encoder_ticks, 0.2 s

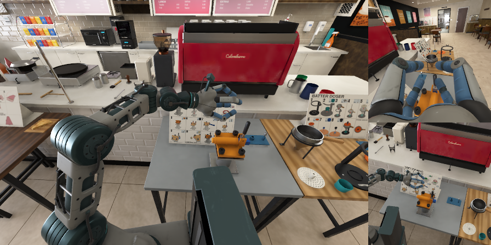R joints 28 99 22 78 47 6 147, -329 -383 417, -97 -9 -21, 10 66 -75, 46, tips 0 -32 158, 32 0 158, 0 32 158, -33 0 158. Torso joints 560. Base. Head -98 39. Camera -71 79 723, -10 -77 -64, -99 13 0
2366,3176,2295,2936,2579,2111,3721,46,0,-32,158,32,0,158,0,32,158,-33,0,158,560,0,0,2048,937,2497

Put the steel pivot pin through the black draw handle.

2418,3222,2258,2910,2390,2234,3732,45,0,-32,158,32,0,158,0,32,158,-33,0,158,560,0,0,2048,938,2497
